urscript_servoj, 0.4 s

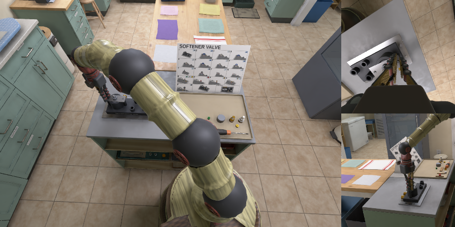R joints -27 38 20 61 0 60 -107, 684 340 122, 0 0 -100, 71 70 -1, 7. Torso joints 266. Camera 45 175 861, 49 -17 -86, -32 -95 1
servoj([-0.4789, 0.6677, 0.3531, 1.0688, -0.0020, 1.0506, -1.8657])
rq_move(241)
set_torso([0.266])

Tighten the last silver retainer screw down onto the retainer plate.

servoj([-0.4770, 0.6889, 0.3426, 1.0451, 0.0004, 1.0637, -0.9005])
rq_move(255)
